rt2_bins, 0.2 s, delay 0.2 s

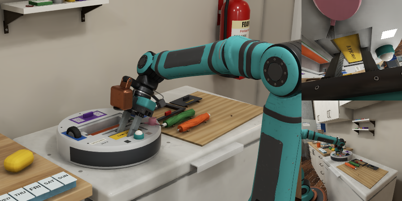R 538 29 74, 1 54 -84, -100 3 0, 37. Camera -509 1039 684, 64 -69 -33, -73 -68 1

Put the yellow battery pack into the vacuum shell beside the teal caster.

0 128 128 128 128 128 128 134
